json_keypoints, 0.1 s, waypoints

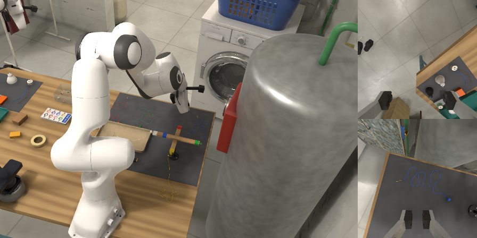R 615 -516 107, 2 -45 -89, -95 -30 13, 16. L 722 419 227, 6 -2 -100, -62 -79 -2, 80. Camera -525 -775 1218, 68 17 -72, 32 -95 7
{"right": {"points": [611.9, -461.8, 214.4, 631.6, -510.7, 105.1, 597.8, -521.3, 109.6]}, "left": {"points": [714.9, 421.9, 346.7, 691.1, 379.9, 226.0, 752.7, 458.7, 227.9]}}

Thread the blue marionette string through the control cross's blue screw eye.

{"right": {"points": [638.8, -500.5, 166.2, 660.2, -550.8, 58.2, 628.1, -556.4, 59.3]}, "left": {"points": [714.9, 422.6, 346.6, 690.5, 380.8, 226.0, 753.2, 458.7, 227.8]}}
